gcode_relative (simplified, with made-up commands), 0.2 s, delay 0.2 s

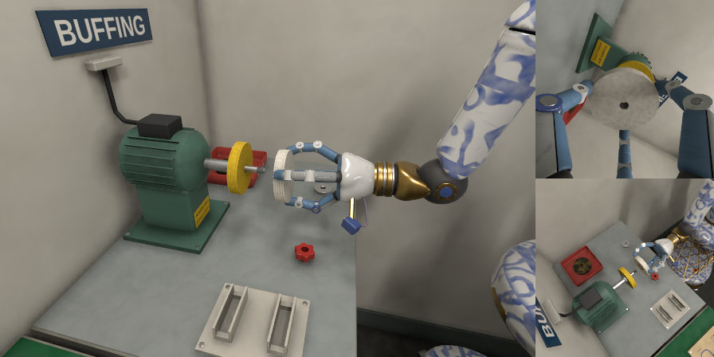R 615 -8 154, 99 -1 -10, 10 0 99, 93, tips 0 -56 146, 47 27 146, -46 26 147. Base. Camera 535 461 427, 21 -83 -51, -97 -25 0

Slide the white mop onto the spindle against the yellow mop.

G91 G1 X0.2 Y0.4 Z0.3 A0.1 B-0.3 C0.0 S78.0
